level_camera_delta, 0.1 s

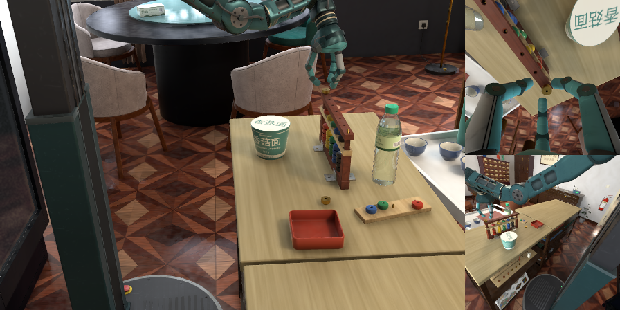R 256 484 1391, 0 100 0, -49 0 87, 37, tips 0 -27 153, 23 13 152, -23 13 153. Base. Camera 1492, -2 46 89, 100 4 0

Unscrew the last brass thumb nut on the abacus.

R503505524500500500501i500501500m500500500 B500500500
